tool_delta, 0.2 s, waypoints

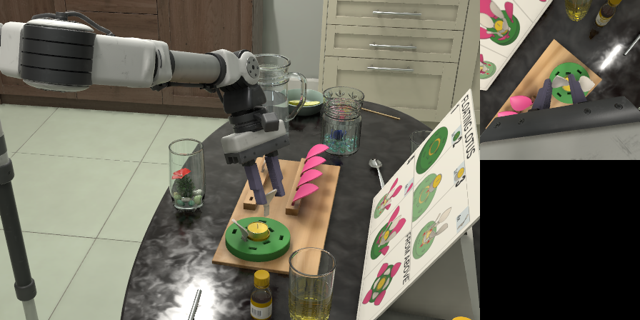R 53 626 1021, 26 91 -31, -78 1 -63, 32. Camera 742, 0 48 88, 100 0 0

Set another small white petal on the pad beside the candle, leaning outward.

R513518529495501511498
